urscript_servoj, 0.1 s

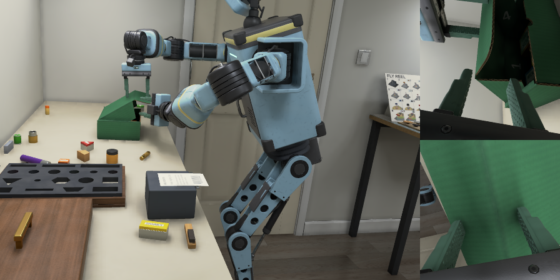R joints 108 11 -80 78 88 -100 -27, 517 -20 155, -6 0 -100, 100 7 -6, 68. L joints 106 60 -120 125 -66 -31 43, 482 121 137, 65 -75 -7, 1 11 -99, 45. Torso joints 448. Base. Camera 397 1507 434, -12 -95 -28, -99 10 9
servoj([1.8910, 0.1955, -1.3956, 1.3678, 1.5411, -1.7433, -0.4684]) # right
rq_move(98) # right
servoj([1.8498, 1.0420, -2.1017, 2.1855, -1.1456, -0.5442, 0.7461]) # left
rq_move(151) # left
set_torso([0.448])
set_base([0.000, 0.000, 0.0000])

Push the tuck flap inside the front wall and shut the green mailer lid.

servoj([1.8932, 0.1963, -1.3947, 1.3686, 1.5411, -1.7442, -0.4680]) # right
servoj([2.0397, 1.0165, -2.2138, 2.2310, -0.7285, -0.5177, 0.5784]) # left
rq_move(127) # left
set_torso([0.447])
set_base([0.000, 0.000, 0.0001])
